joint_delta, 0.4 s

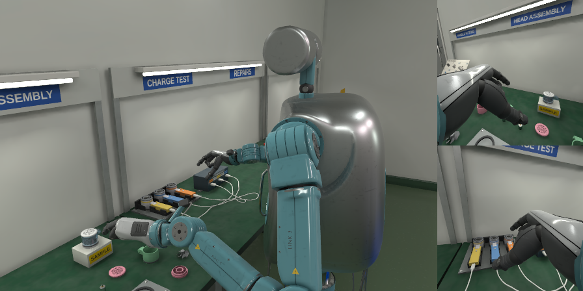R joints -2 48 -17 131 -15 -57 107, 480 -292 193, 66 33 -68, 67 -67 33, 57, tips 15 -2 125, 15 96 126, 6 43 74. L joints -12 31 1 132 3 -40 74, 469 277 207, 65 -44 -62, -74 -55 -39, 57, tips 15 3 125, 15 -96 125, 7 -44 74. Torso joints 362. Base. Camera -34 907 656, 34 -90 -26, -94 -34 -2

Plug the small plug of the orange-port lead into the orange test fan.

R437555542512494642523500t500500500i500500500m500500500 L500500500500500499500501t500500500i500500500m500500500
